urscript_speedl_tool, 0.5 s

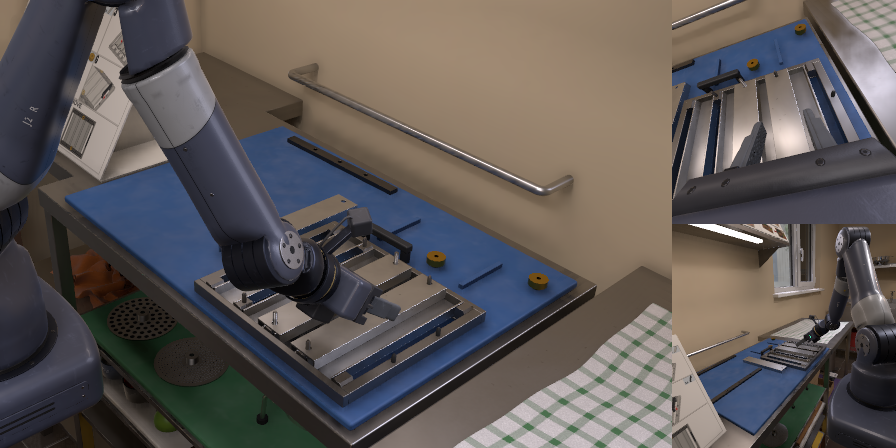R 78 631 875, 58 62 53, 68 0 -73, 53. Base. Camera 694, 3 51 86, 100 -5 0

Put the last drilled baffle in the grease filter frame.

speedl(in_tool([0.048, 0.000, -0.038, 0.00, 0.00, 0.00]), a=5)
rq_move(133)
set_base([0.000, 0.000, 0.000])
